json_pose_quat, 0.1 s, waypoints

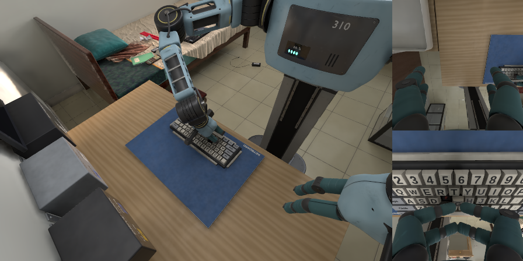R 367 -174 40, -39 0 -92, 0 -100 0, 5, tips 19 -10 109, 19 11 110, -19 6 108, -19 -6 108. L 524 212 296, 0 0 -100, 0 -100 0, 112, tips 19 66 131, 19 -66 131, -19 -66 131, -19 66 131. Base. Camera 682 110 606, -40 -47 -79, -68 73 -9
{"right": {"position": [0.367, -0.174, 0.040], "rotation": [0.001, 0.980, 0.002, -0.198], "gripper": 0.005, "thumb": [0.019, -0.010, 0.109], "index": [0.019, 0.011, 0.110], "middle": [-0.019, 0.006, 0.108], "ring": [-0.019, -0.006, 0.108]}, "left": {"position": [0.524, 0.212, 0.296], "rotation": [0.000, -1.000, 0.000, 0.001], "gripper": 0.112, "thumb": [0.019, 0.066, 0.131], "index": [0.019, -0.066, 0.131], "middle": [-0.019, -0.066, 0.131], "ring": [-0.019, 0.066, 0.131]}, "base": [0.000, 0.000, 0.000]}

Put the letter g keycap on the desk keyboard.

{"right": {"position": [0.367, -0.174, 0.036], "rotation": [-0.001, 0.980, 0.000, -0.199], "gripper": 0.000, "thumb": [0.019, -0.007, 0.107], "index": [0.019, 0.007, 0.107], "middle": [-0.019, 0.004, 0.106], "ring": [-0.019, -0.004, 0.106]}, "left": {"position": [0.524, 0.212, 0.295]}}
